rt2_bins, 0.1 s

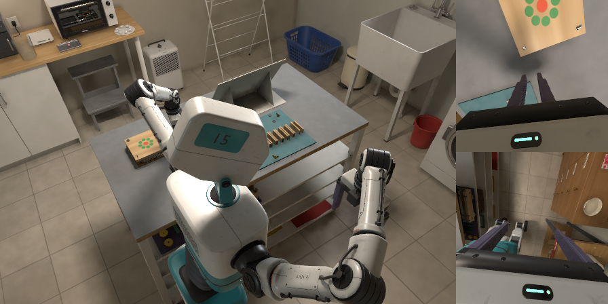R 359 -254 1238, 0 0 -100, 0 -100 0, 128. L 182 670 943, 0 1 -100, 19 98 0, 28. Base. Camera -222 -573 2132, 34 61 -72, 86 -52 -4

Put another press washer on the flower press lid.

0 128 128 128 128 128 128 0 143 117 126 128 128 125 198 128 128 128
